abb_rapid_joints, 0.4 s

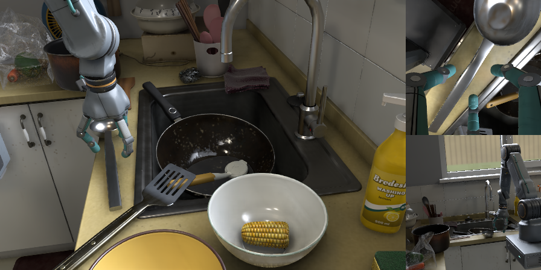R joints 83 30 131 15 24 -27, 134 -357 185, 12 2 -99, 13 -99 0, 64, tips 0 -40 146, 35 20 146, -35 20 146. Torso joints 480. Camera -571 -484 612, 85 -9 -52, -13 -99 -5
MoveAbsJ [83.1,29.8,131.2,14.9,23.6,-26.5], vmax, fine, tool0;
g_MoveTo 64.3;
Set_thumb [0.0,-40.5,146.4];
Set_index [34.6,20.0,146.3];
Set_middle [-34.8,19.9,146.1];
Set_torso [480.1];

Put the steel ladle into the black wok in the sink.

MoveAbsJ [82.8,29.5,131.9,15.4,23.3,-26.9], vmax, fine, tool0;
g_MoveTo 64.0;
Set_index [34.7,20.2,146.2];
Set_middle [-35.0,19.8,146.0];
